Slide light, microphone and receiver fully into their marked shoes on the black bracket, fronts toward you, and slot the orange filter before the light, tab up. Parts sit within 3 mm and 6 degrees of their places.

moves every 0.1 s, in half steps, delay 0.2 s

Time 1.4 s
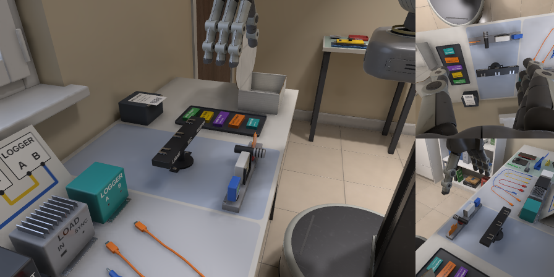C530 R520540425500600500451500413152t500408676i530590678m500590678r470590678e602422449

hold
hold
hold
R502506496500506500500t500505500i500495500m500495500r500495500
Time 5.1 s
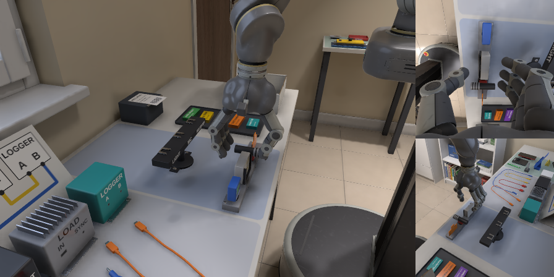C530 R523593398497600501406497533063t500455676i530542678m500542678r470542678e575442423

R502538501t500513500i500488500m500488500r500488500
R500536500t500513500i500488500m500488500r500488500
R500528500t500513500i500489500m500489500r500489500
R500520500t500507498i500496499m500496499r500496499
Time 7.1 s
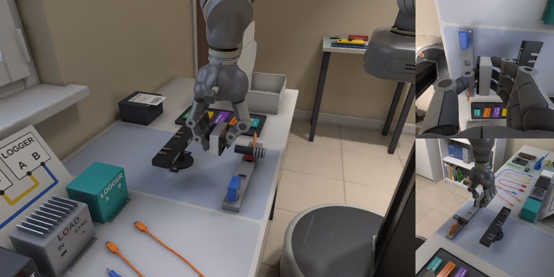C530 R505585399496600501406495533017t500479676i530519678m500519678r470519678e572445425

R421504503500500504500
R441506506
R463506507
R483504504
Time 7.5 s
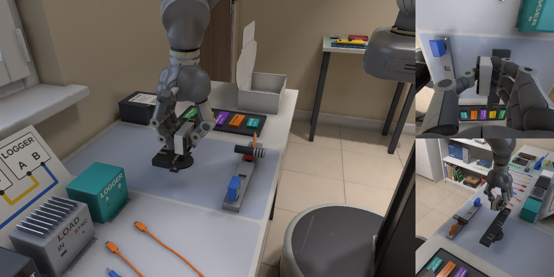C530 R486585399495600502406494533017t500479676i530519678m500519678r470519678e563455425

hold
hold
hold
R499506502499500497500
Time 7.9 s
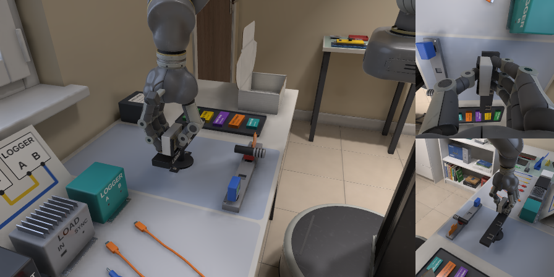C530 R480586400494600502406493533017t500479676i530519678m500519678r470519678e560459425

R497512503500500496500
R491510505
R490502504
R484502507499500502500
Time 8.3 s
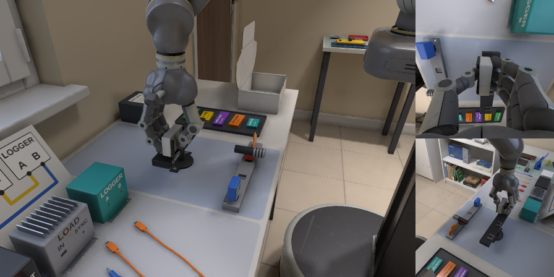C530 R480588400495600502406495533017t500479675i530519678m500519678r470519678e559460425

R479502509500500504500
R479502509
R484502507
R487502506
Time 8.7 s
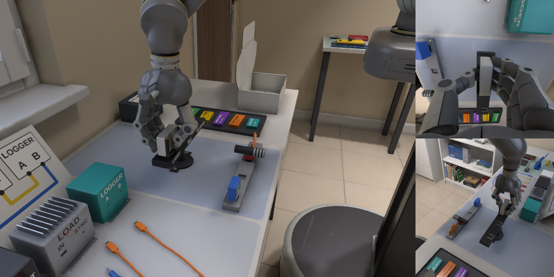C530 R477588402494600502406494533017t500479675i530519678m500519678r470519678e558462426

R492502503
hold
R497502501501500503500
hold
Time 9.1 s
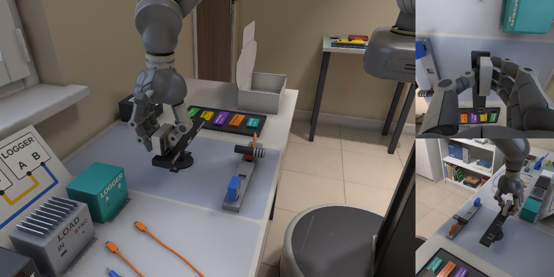C530 R474588403494600502406494533017t500479675i530519678m500519678r470519678e557464426

hold
Rt500510496i500493498m500493498r500494498
R497500501t500504499i500498499m500498499r500498499
Rt500499500i500501500m500501500r500501500
R497498501t500498500i500502500m500502500r500502500
R497496501t500497500i500503500m500503500r500503500
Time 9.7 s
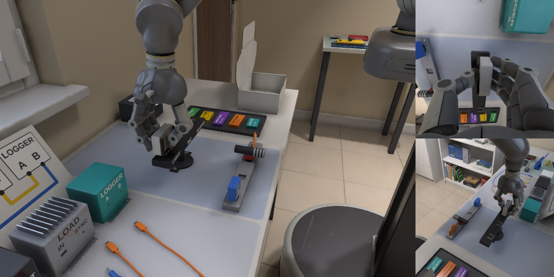C530 R474588403493600502406493533018t500478675i530519678m500519678r470519678e557464426

R500490500t500496500i500504500m500504500r500504500
R500476500t500487500i500512500m500512500r500512500
R502460501t500480500i500519500m500519500r500519500
R510444497t500475500i500523500m500523500r500523500
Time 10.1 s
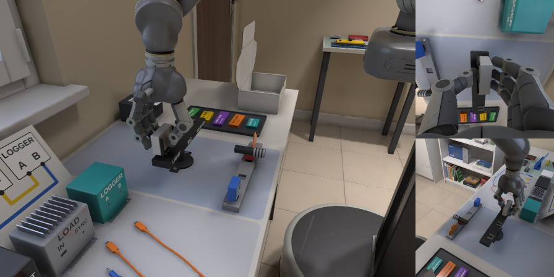C530 R474586403493600502406493533026t500474676i530523678m500523678r470523678e557463426

R520436493t500473500i500527500m500527500r500527500
R543448485t500472500i500528500m500528500r500528500
R567472479t500473500i500527500m500526500r500526500
R585496481501500498500i500517499m500517499r500518499
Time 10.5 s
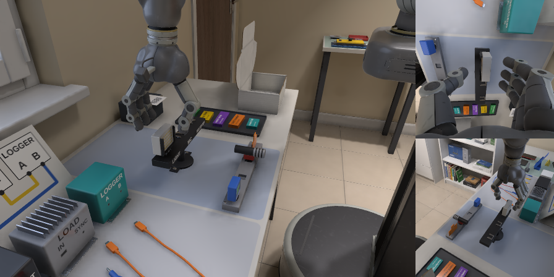C530 R477574402492600502406492533081t500447676i530552679m500551679r470551679e562456427

R595510489m500509499
R592526512499500497500
R585536530500500496500r500501500
R576544546500500496500
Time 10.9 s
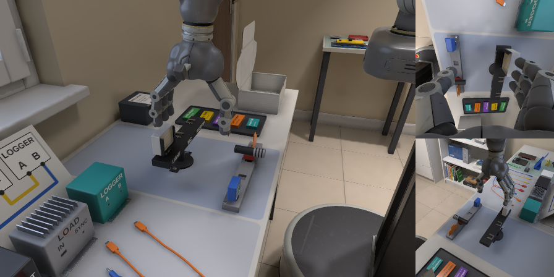C530 R496574398493600502406492533124t500425676i530573678m500572678r470573678e572445425

R572546551500500496500
R571546553498500495500
R569546554
R567546547499500497500
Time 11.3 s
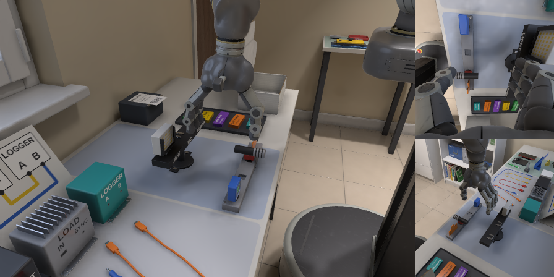C530 R513584408495600502406495533126t500424676i530573678m500573678r470574678e576440429

R564544534
R548536520
R532526506
R517512500501500498500
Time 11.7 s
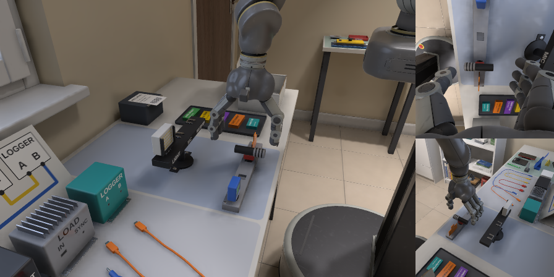C530 R527593417497600501406496533126t500424676i530573678m500573678r470574678e576439433

hold
hold
hold
R498508499t500505499i500495500m500495500r500495500
R498514499t500513499i500488500m500487500r500488500
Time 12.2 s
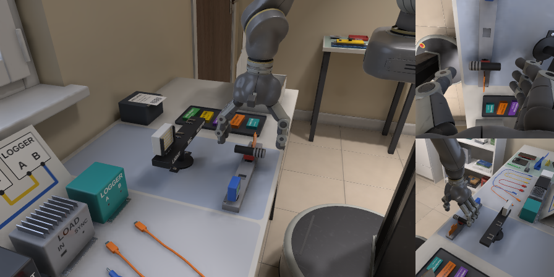C530 R530596418497600501406497533126t500424676i530573678m500573678r470574678e576439432

R498522499t500512500i500487500r500488500
R500526500498502499500i500488500m500487500r500488500
R500528500t500505500i500487500m500487500r500488500
R500526500500500500500t500505500i500488500m500488500r500488500
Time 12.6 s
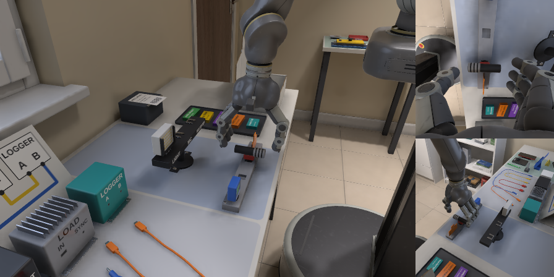C530 R530599418497600501406497533106t500434676i530563678m500563678r470564678e574441431

R502520501t500507500i500488500m500488500r500488500
R500512500t500509500i500495500m500495500r500495500
R500506500t500510500i500495500m500495500r500495500
Rt500510500r500496500
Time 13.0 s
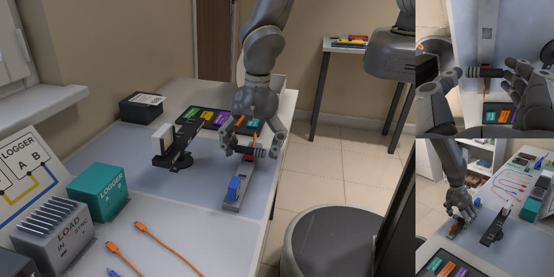C530 R530604417498600501406498534087t500439676i530549678m500549678r470550678e570445430

Rt500502500r500497500
Rt500512499i500493499m500490499r500493499
R500498500t500522497i500488498m500483498r500489498
R500482500t500525496i500488498m500482497r500488498
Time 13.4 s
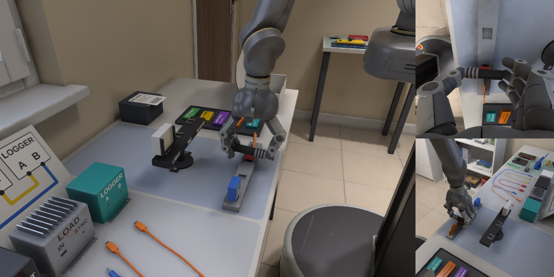C530 R530605417498600501406498534079t500446676i530544678m500548678r470545678e570446430

R499462502t500527495i500487498m500475496r500487498
R493438501t500521497i500492500m500477497r500492500
R487422501t500513499i500497501m500477498r500498501
R467424502t500507499i500503501m500479498r500504501
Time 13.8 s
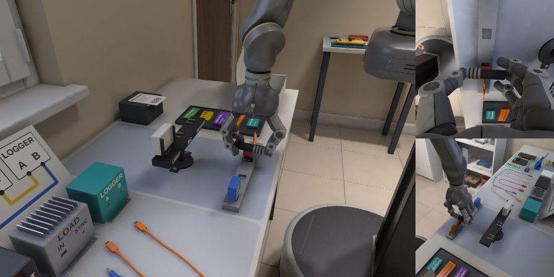C530 R530601417498600501406497534076t500452675i530531676m500551678r470532676e572443431

R443438503t500504500i500506501m500481498r500506501
R421464503499500497500t500503500i500506501m500483499r500506501
R408484504500500496500t500503500i500505501m500485499r500505501
R403496506t500503500i500504501
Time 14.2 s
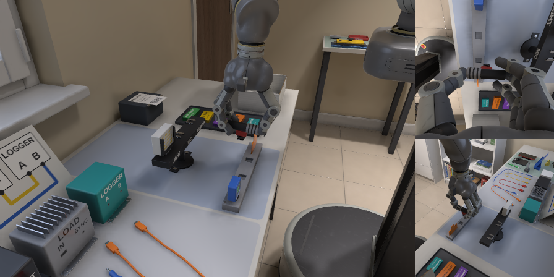C530 R523586418497600501406497534077t500451675i530530677m500551679r470532677e579436435

R403500506498500499500t500505500i500502500
R411502507498500499500t500508500i500499500m500484498r500499500
R419504508t500511500m500483498r500498500
R439506506t500512499i500497499m500482497r500497499
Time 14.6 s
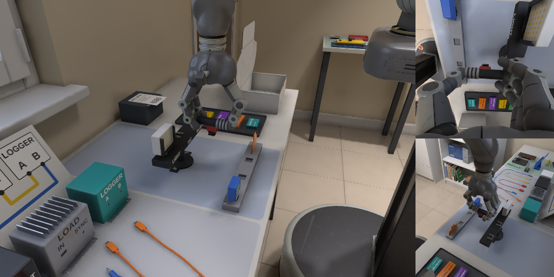C530 R502584419500600500406500534078t500447676i530535678m500548679r470536678e569444437

R463506507
R483504504t500511499i500499500m500485498r500499500
Rt500510499
Rt500509499r500501500
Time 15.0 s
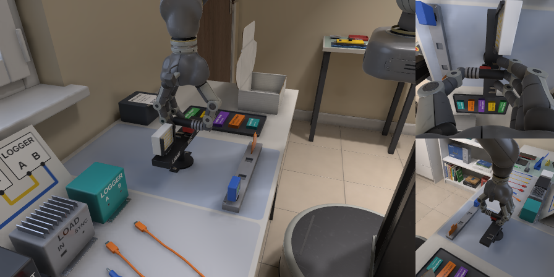C530 R488585420501600500406501534077t500448676i530533677m500548679r470534677e562453437

Ri500501500m500486498r500501500
Rt500508499
R499504502499500497500
R498510504500498496500t500507500
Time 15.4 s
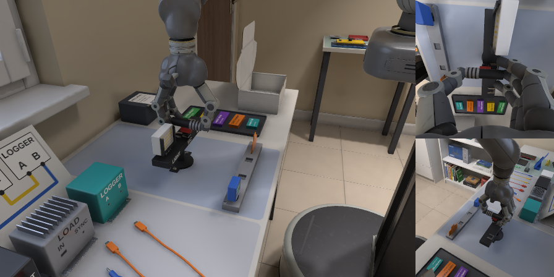C530 R488585420500600500406500534077t500448676i530533677m500548679r470534677e562453437

R494510504t500508500
R490504504m500485498
R484500507t500510499m500484498
R479500509t500511499i500499500
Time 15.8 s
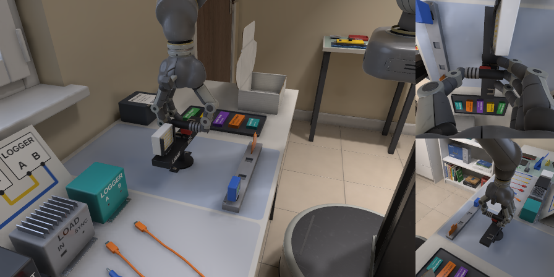C530 R487587421502600499406502533077t500447676i530534677m500548679r470535677e560455438

R480500507
R484500507m500485498
R488500504
R492500503
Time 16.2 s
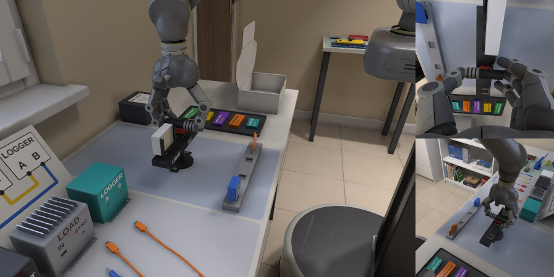C530 R483587422502600499406502533077t500447676i530533677m500548679r470535677e558457438

Rt500509500i500501500m500486498
hold
Rm500485498
R497500501t500511499m500485498
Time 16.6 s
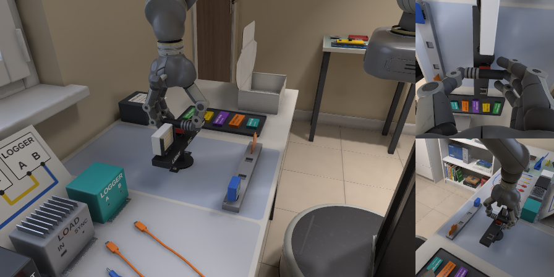C530 R482587423503600499406503533077t500447676i530533677m500547679r470535677e558458439

Rt500509500i500499500m500488499
R497498501t500503500i500499500m500496500
Rt500499500i500501500m500501500r500501500
Rt500498500i500503500m500502500r500502500
R500498500t500497500i500505500m500504500r500504500
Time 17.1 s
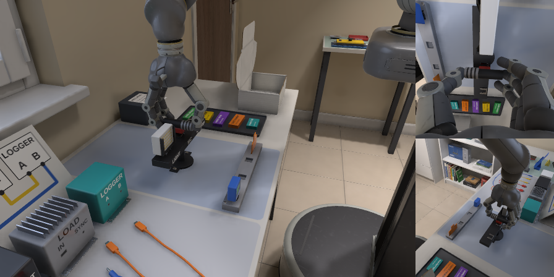C530 R481587423503600499406503533078t500446676i530533677m500547679r470535677e558459439

R500496500t500496500i500505500m500505500r500505500
R500490500t500489500i500520501m500511500r500521501
R502476501t500491500i500520501m500508500r500520501
R507462499t500496500i500516500m500505499
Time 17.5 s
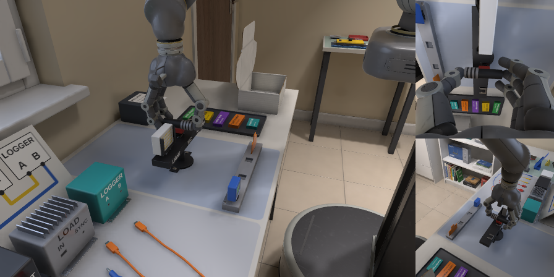C530 R481586423502600499406502533085t500443676i530538677m500551679r470538677e558458439

R523454492t500502500
R543454485t500504500
R568470476r500501500
R586490468i500501500r500501500
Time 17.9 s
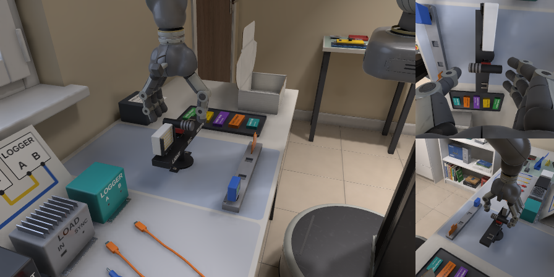C530 R483579422502600499406502533099t500436676i530557678m500558678r470557678e561453439

R591502457
R584508448502500501500
R565516429
R545524415501500503500
